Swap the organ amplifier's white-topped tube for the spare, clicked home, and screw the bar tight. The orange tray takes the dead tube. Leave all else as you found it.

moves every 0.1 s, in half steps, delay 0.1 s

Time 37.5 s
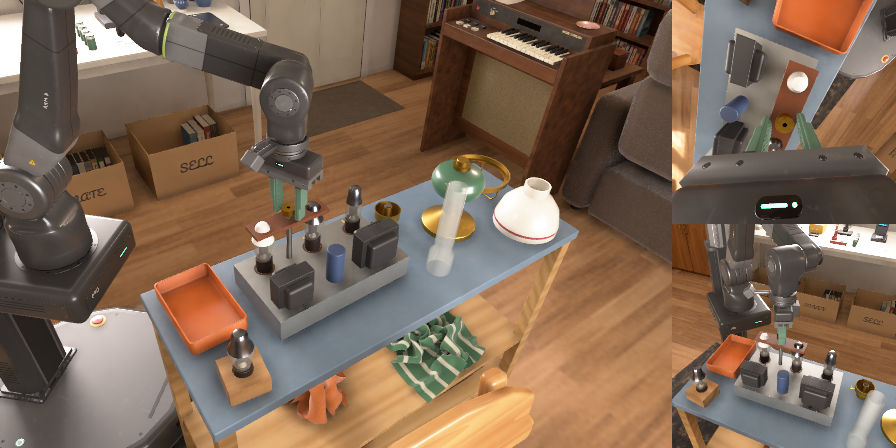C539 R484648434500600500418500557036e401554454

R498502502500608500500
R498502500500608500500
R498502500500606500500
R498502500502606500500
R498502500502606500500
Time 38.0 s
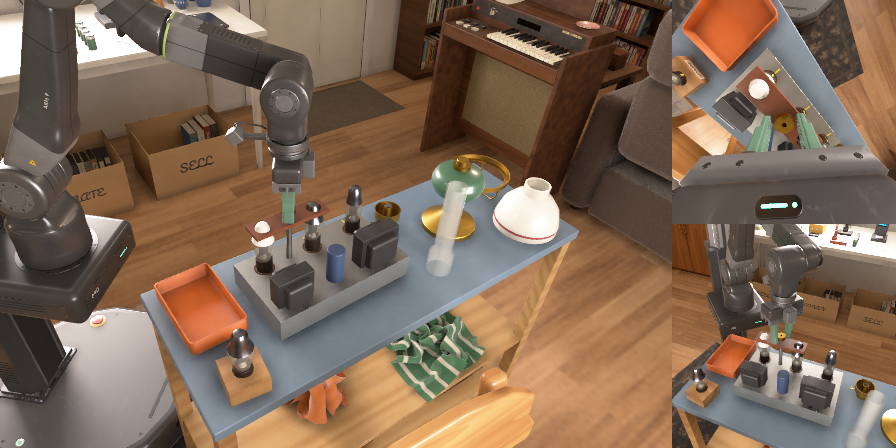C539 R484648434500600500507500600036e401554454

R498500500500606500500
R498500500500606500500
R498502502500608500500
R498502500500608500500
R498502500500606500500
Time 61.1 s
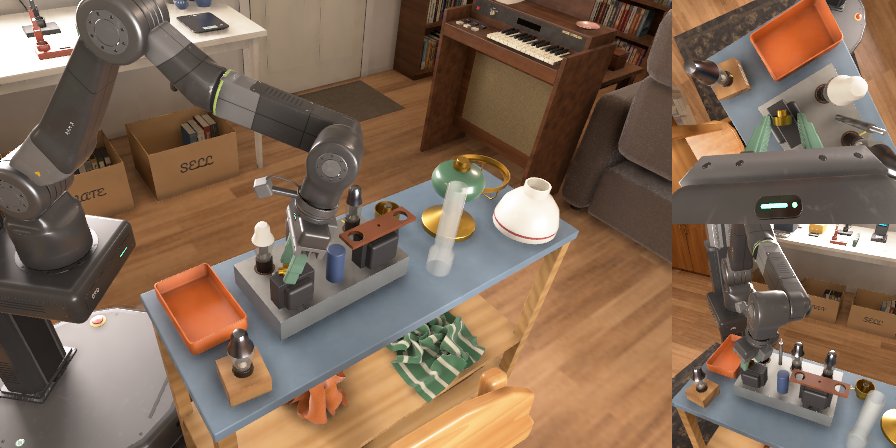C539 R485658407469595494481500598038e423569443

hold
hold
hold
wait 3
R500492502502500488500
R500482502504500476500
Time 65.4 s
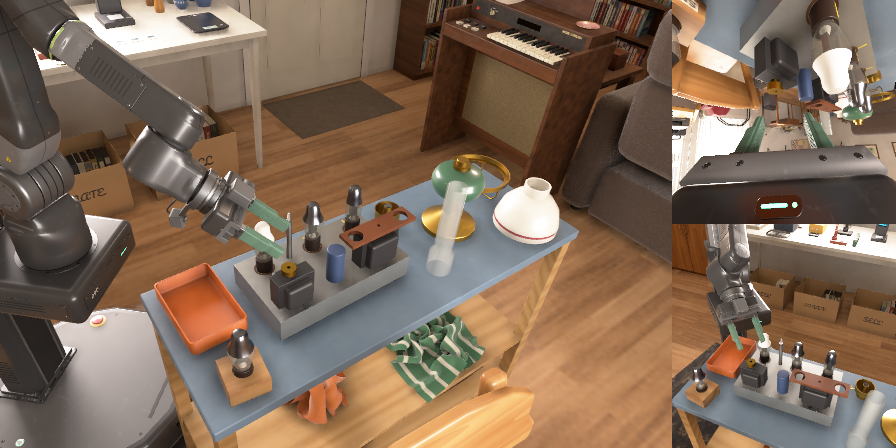C539 R484643410579561495507499600056e376547448

R492490509502518521500
R492492509502518521500
R491494506502518521500
R488492508506524525500
R483492515510534534500
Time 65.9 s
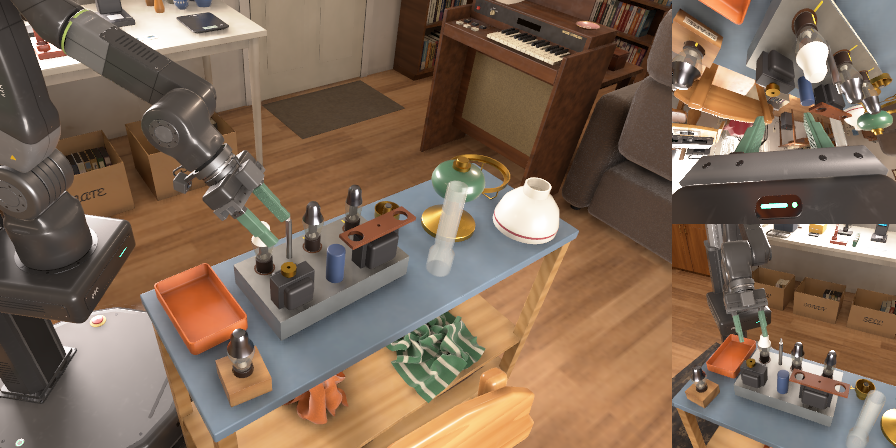C539 R482640413563576485523499597056e374546452

R478492520513542541500
R477494524517544542500
R479498529523544541500
R478502531528544539500
R480508533528542536500
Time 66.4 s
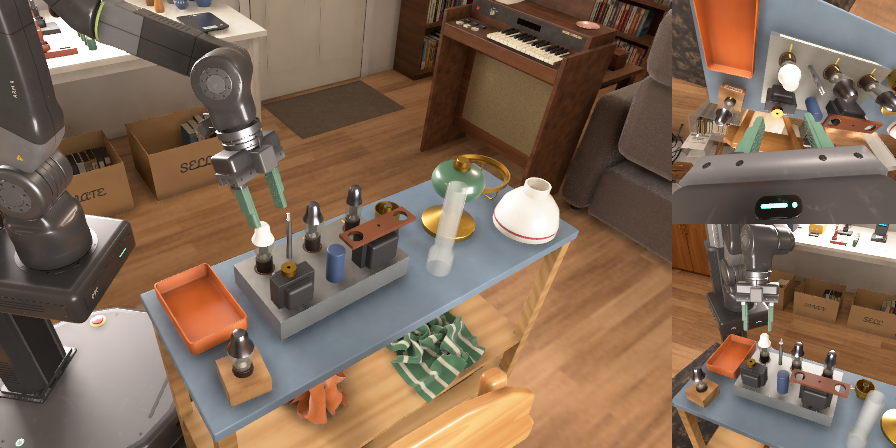C539 R476637419524596483559500580056e379547454

R482512533527540529500
R485520526524532523500
R491534515516518513500
R495536507509508506500
hold
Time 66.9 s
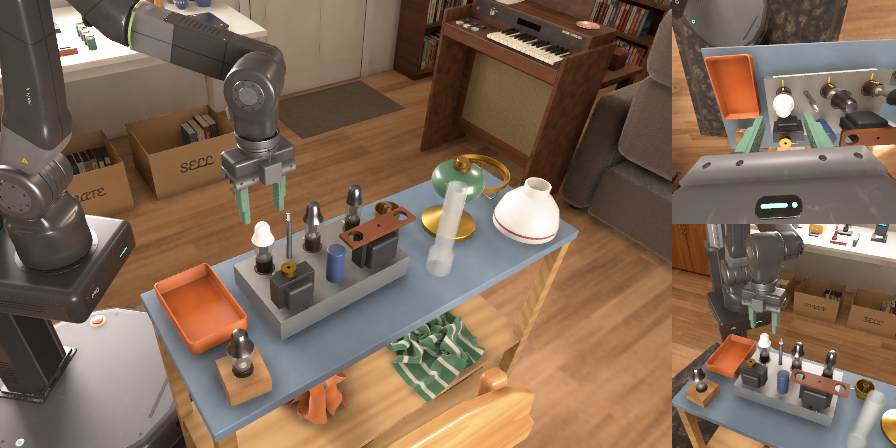C539 R473643425500600499579500561056e390550452

R498506502
hold
hold
R498524500
R498548500
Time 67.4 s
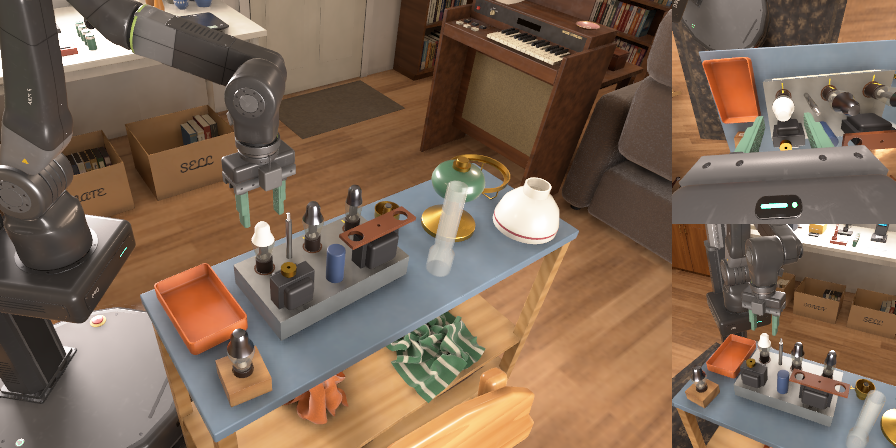C539 R473645426500600500580500560056e392551452

R498558500
R498558500
R498550500
R498538502
R498522502
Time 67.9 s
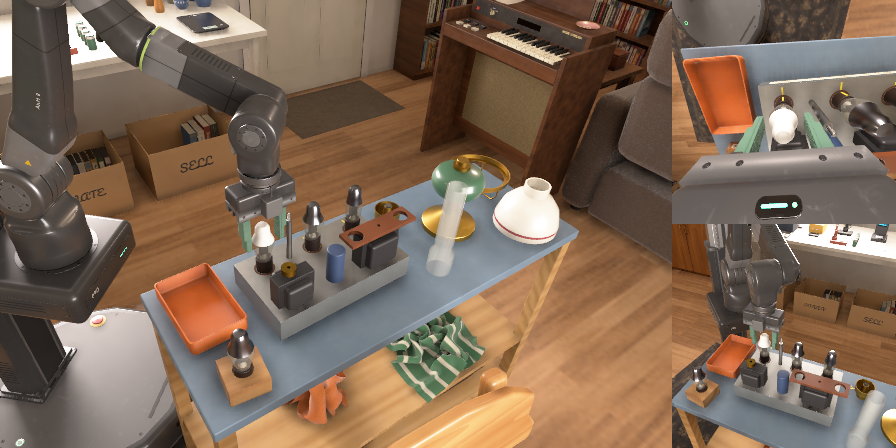C539 R473659425500600500580500560056e398553451

hold
hold
R498500500500500500460
R498502500500500500460
R498502500500500500460
R498500500500500500460
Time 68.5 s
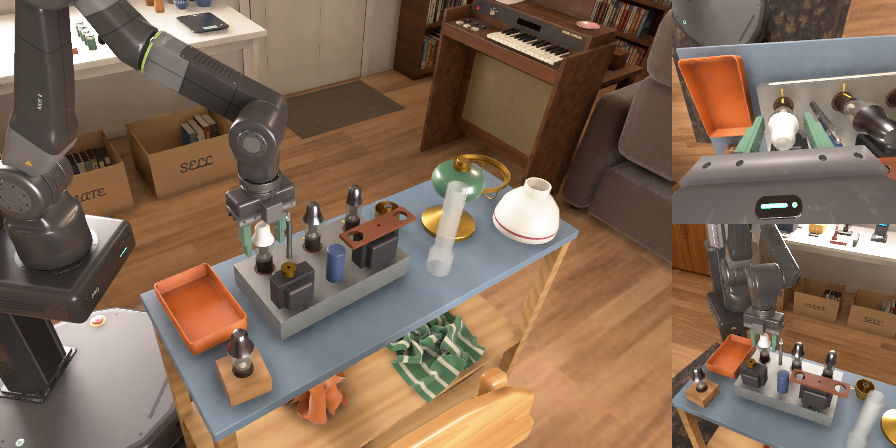C539 R473661426500600500580500560050e399554451

R500500502500500500490
R500500502500500500490
R498502502500500500490
hold
R498500500
hold
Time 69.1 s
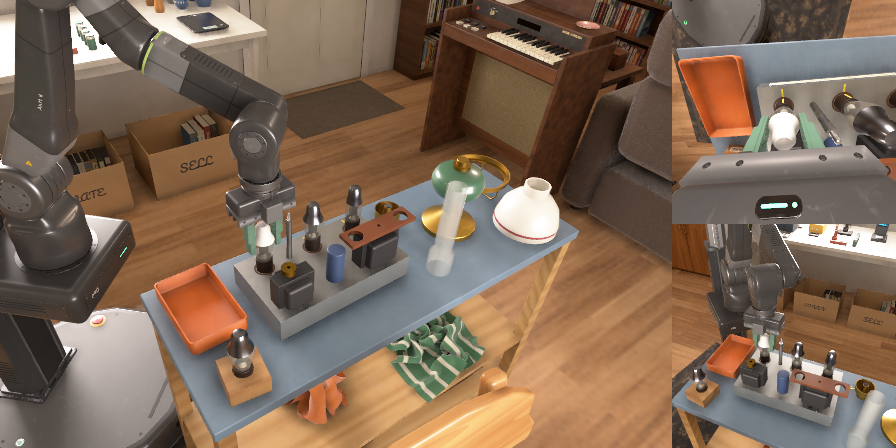C539 R473661426500600500580500560041e399554451

hold
hold
hold
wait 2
R498494502
R498486502
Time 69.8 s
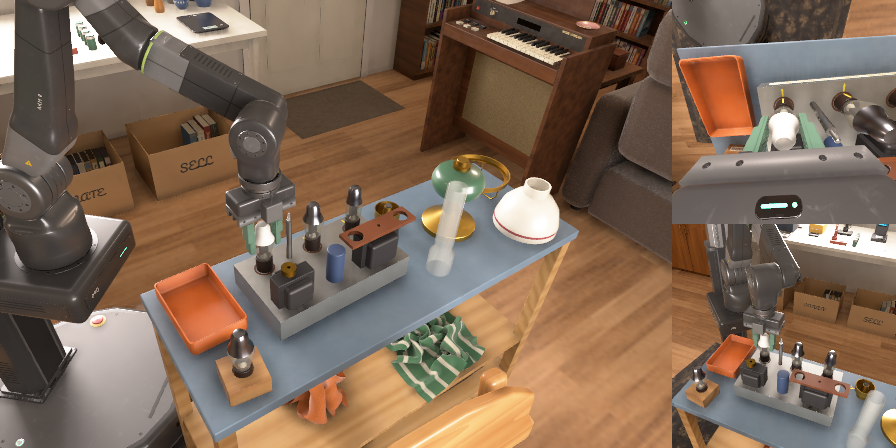C539 R473661426500600500580500560041e399554451

R498480502
R498480502
R498476502
R496470499498500498500
R484464487493500495500
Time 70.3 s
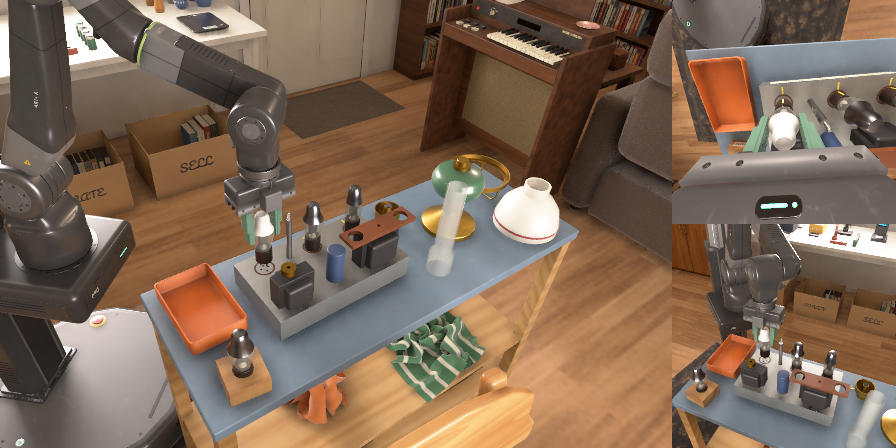C539 R473655426500600500580500560041e396552451

R468464472486500489500
R451476457477500482500
R439492444470500476500
R435498442468500476500
R437502442468500476500
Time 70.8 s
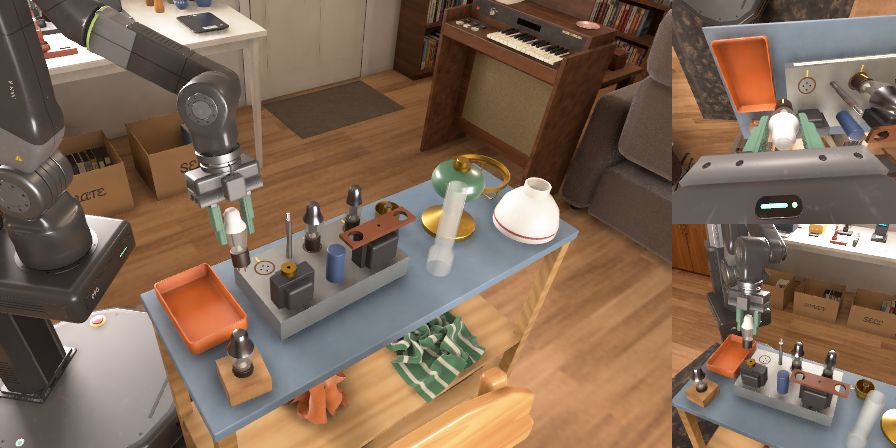C539 R461648415515597481580500560041e379547453

R443514445469500478500
R451530455475500481500
R470540474484500487500
R486540489493500495500
R494526497
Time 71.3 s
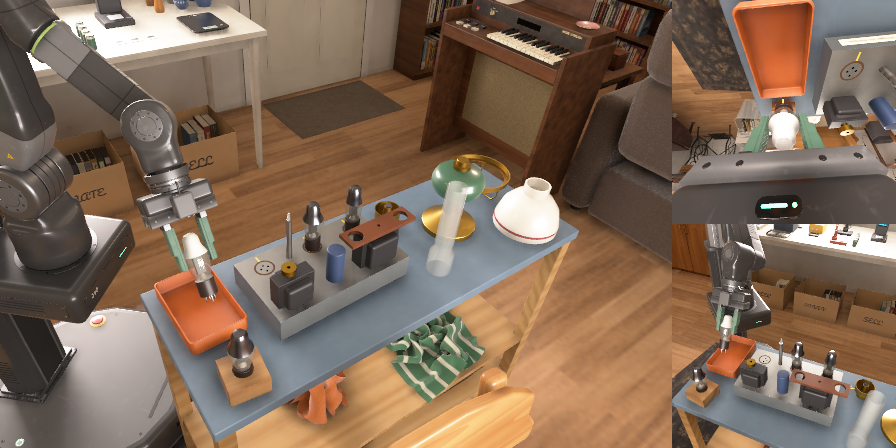C539 R448654404530587461580500560041e367545454

R498512500
hold
R500502500
R500506500
R500526500
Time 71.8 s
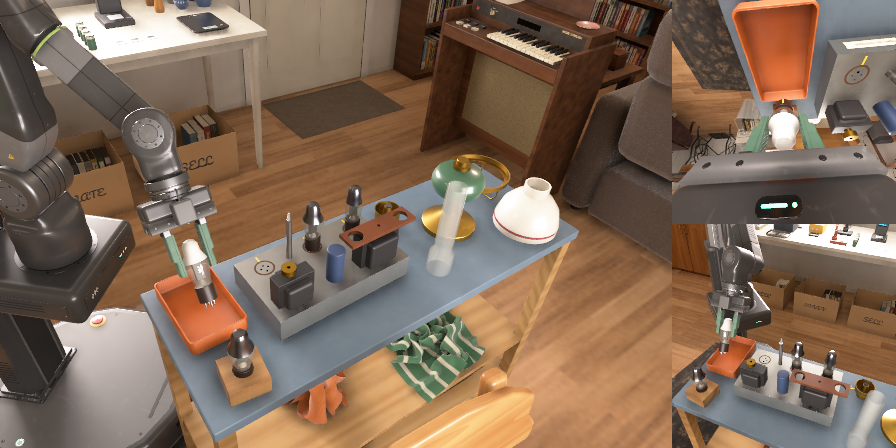C539 R448656404530587460580500560041e369545453

R500548500498500500507
R500556500
R500556502500500498500
R495548505
R490538508
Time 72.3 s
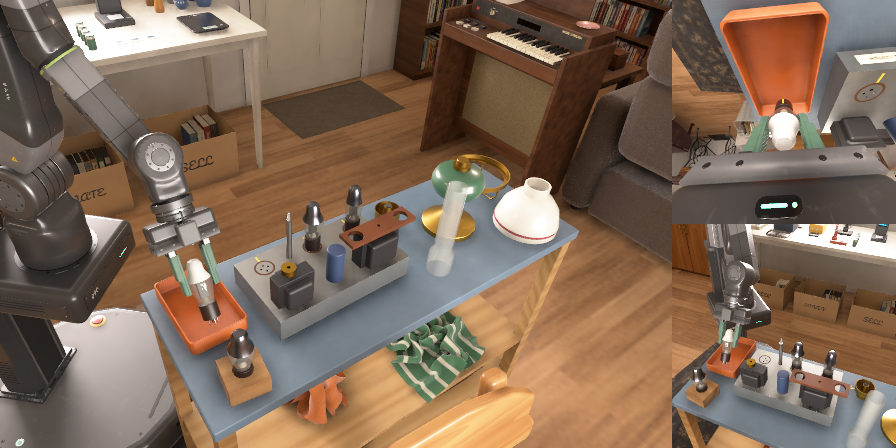C539 R448669404530587460580500560041e379547450

R485530518
R482528523
R482532521
R485536518
R487538516
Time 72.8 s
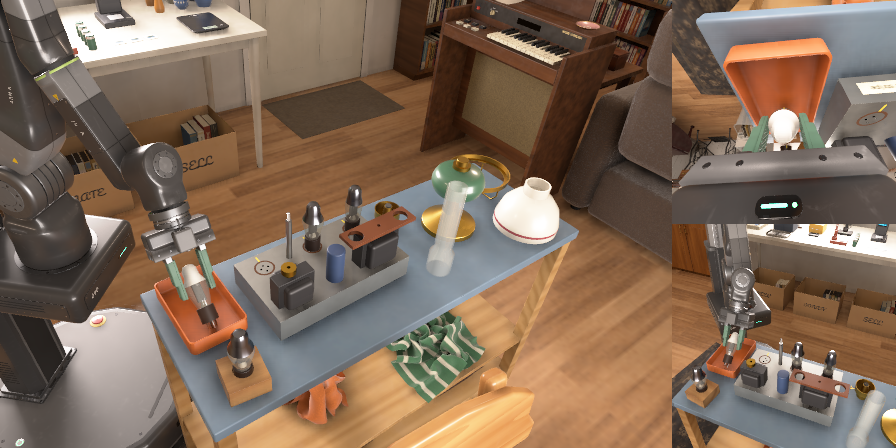C539 R445676409530586460580500560042e384549448

R487540514
R490538508
R493532505502500500512
R495520503
hold
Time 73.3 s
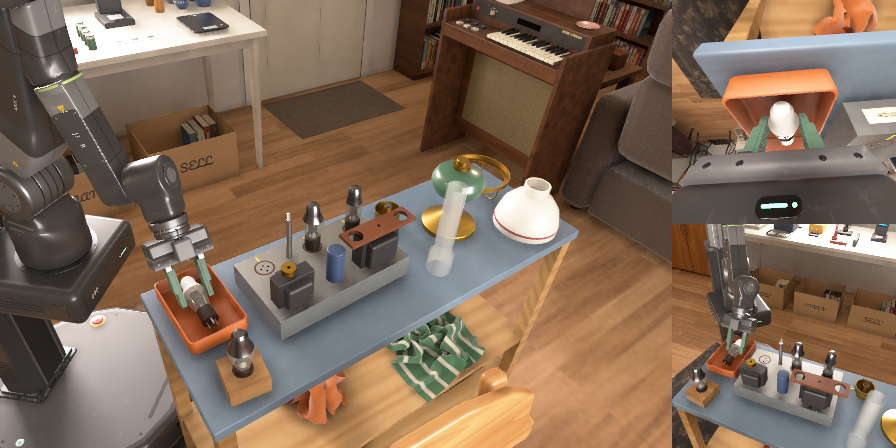C539 R442684412530587460580500560042e391551443

hold
hold
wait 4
R498506500
R498508498
hold
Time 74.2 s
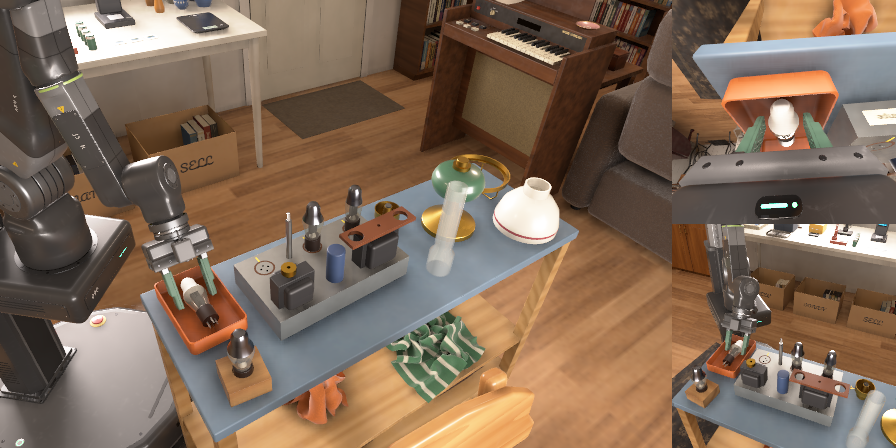C539 R442684412530587460580500560054e391551442

hold
R496506499
hold
R498504500
R500486500
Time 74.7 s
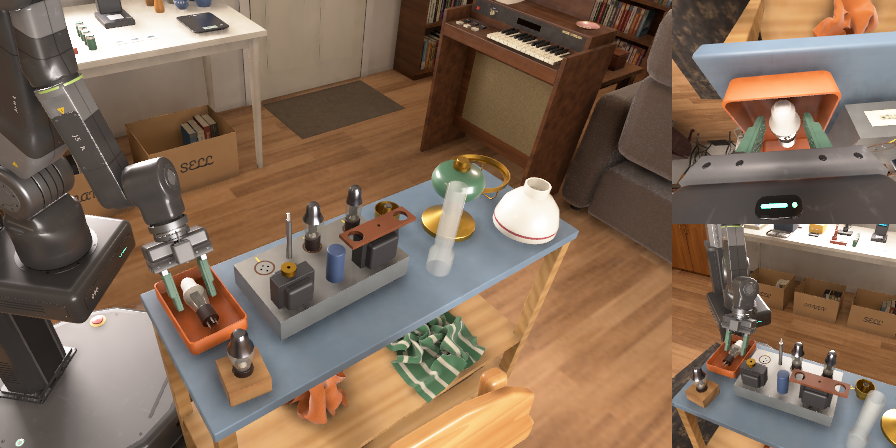C539 R442685411530587460580500560054e391552442

R498466500
R496456501
R498454500
R498454500502502502500
R496454501505504505500
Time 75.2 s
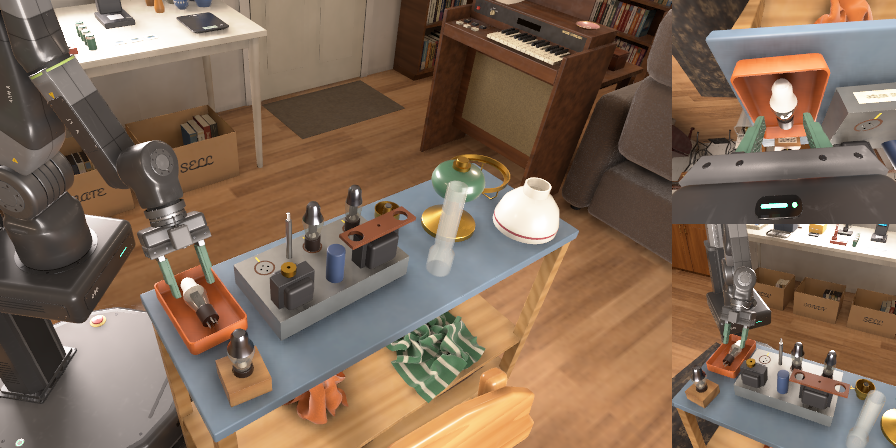C539 R443675411530587461580499560054e381548450

R493450503510508510500
R493440503516510513500
R497434504520512516500
R502430500523514516500
R513436484525514517510
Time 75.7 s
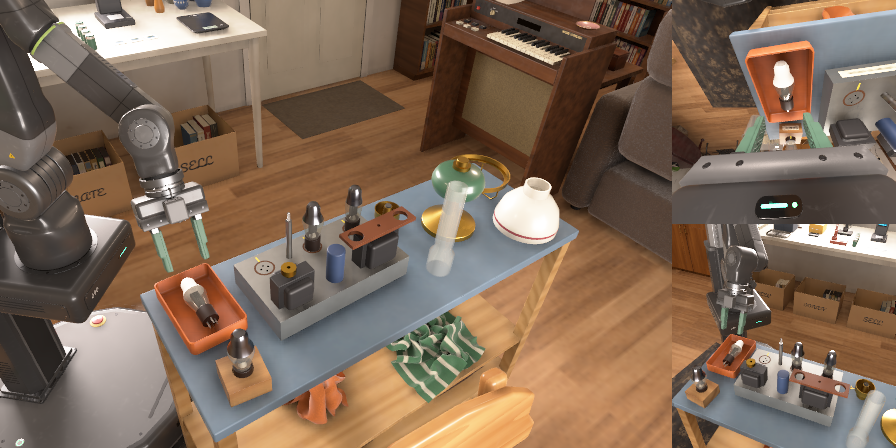C539 R441658412520593469584500554054e366545455

R530448459523510516500
R544468437520506514500
R552488426515504509500
R557500421509502506500
R557502421509500506500
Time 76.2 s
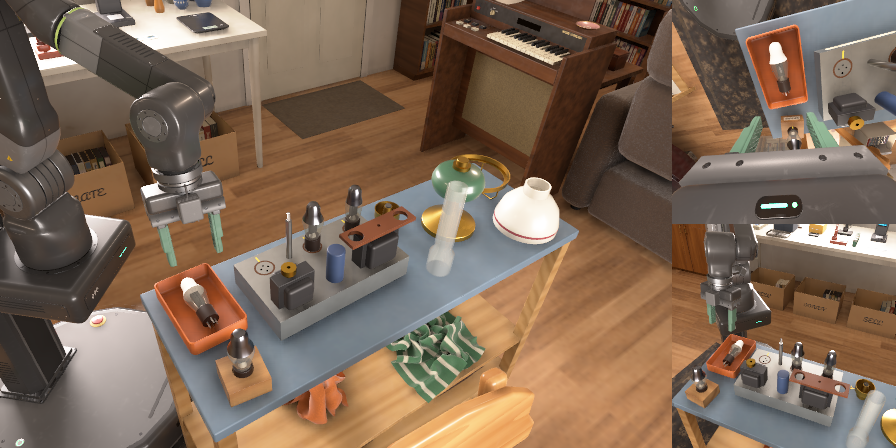C539 R450646399507599488588499548064e376547449

R557502421509500506500
R556502423509500506500
R549506430507500505500
R538516444506502503500
R525526464504502503500
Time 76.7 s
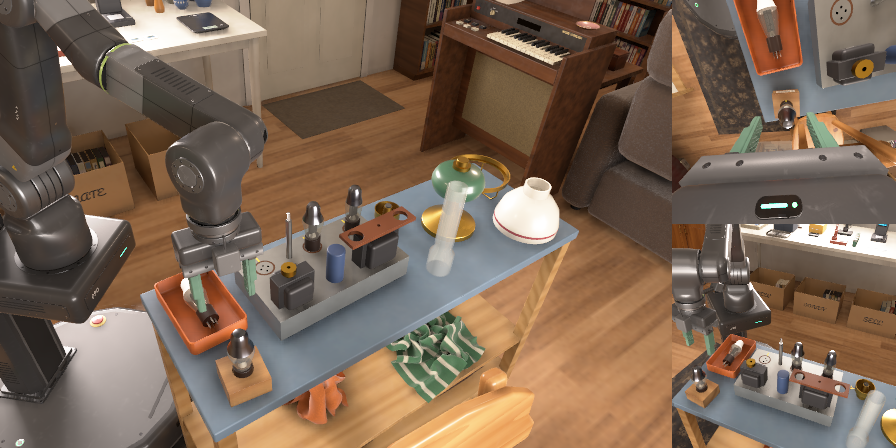C539 R466647378501600498588500548064e398556434

R511536486502500500500
R502532498
hold
hold
hold
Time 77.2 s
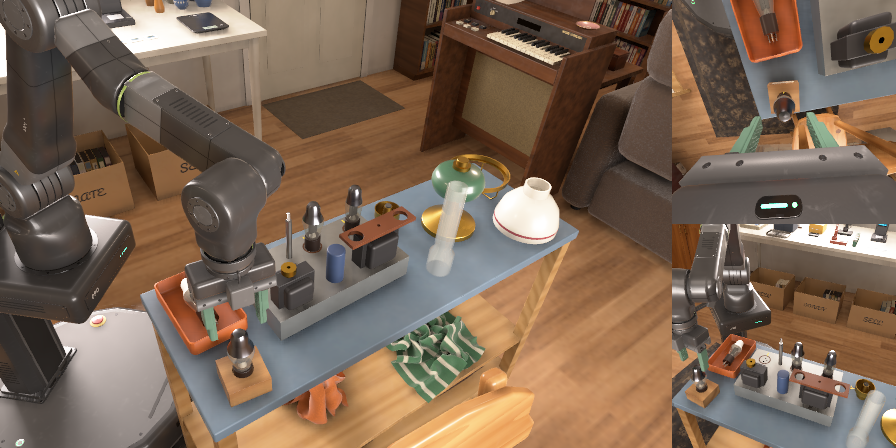C539 R470653373500600500588500547064e405560428

hold
hold
R499498504
hold
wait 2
R500522500500500500496
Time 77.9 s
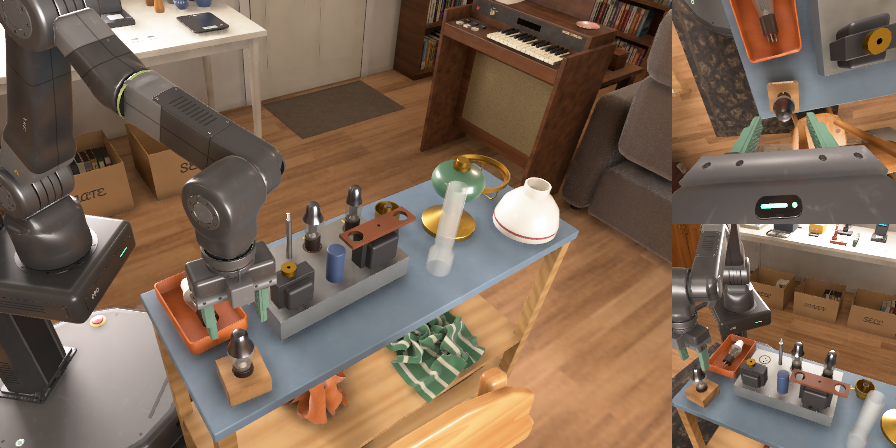C539 R470653373500600500588500547064e404560429

R502544500
R502558500
R500562502
R498554502
R498540502
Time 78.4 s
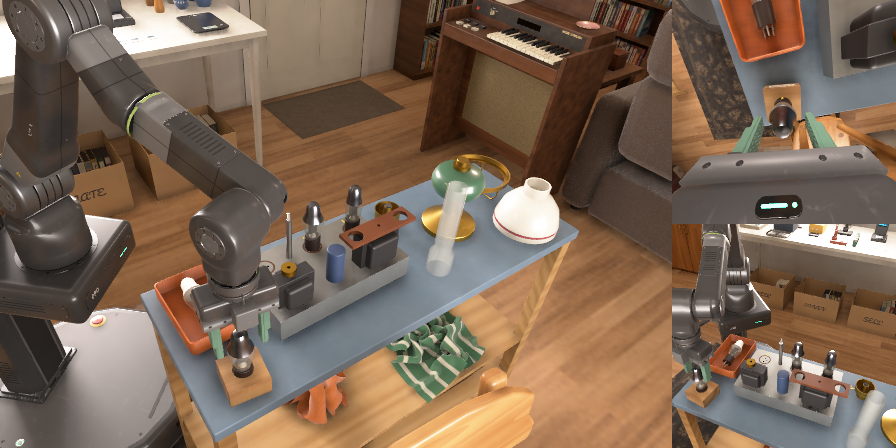C539 R470666373500600500588500547060e409563426

R498520502
hold
hold
R500502502500502500460
R500502502500502500460
R498500502500500500460
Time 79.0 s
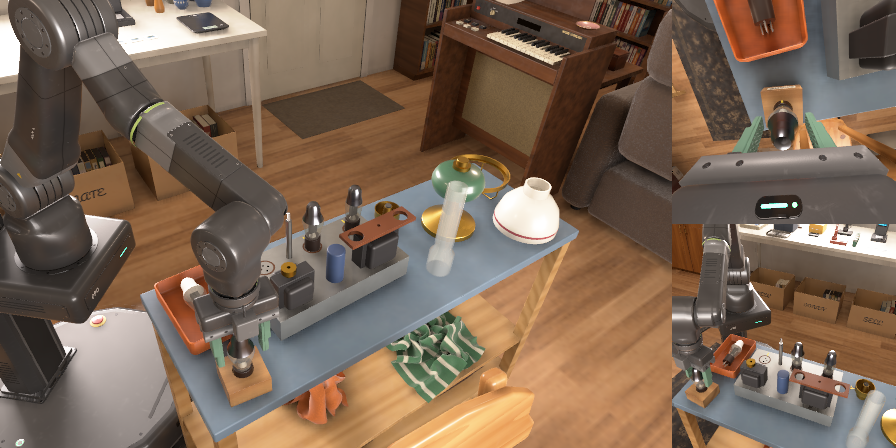C539 R470670373500600500588500547060e411565425

R498500502500500500460
R498500502500500500490
R500500502500500500490
R498500502498500500490
hold
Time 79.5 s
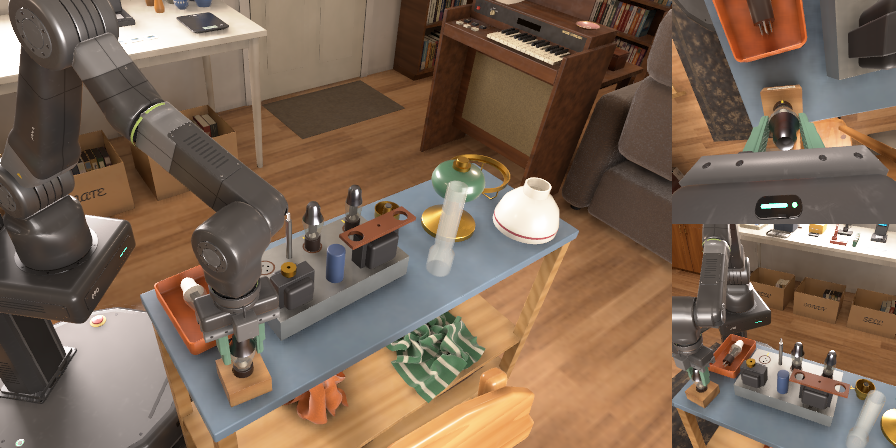C539 R470670373500600500588500547041e411565425

hold
hold
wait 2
R500484502
R500466502
R498458502
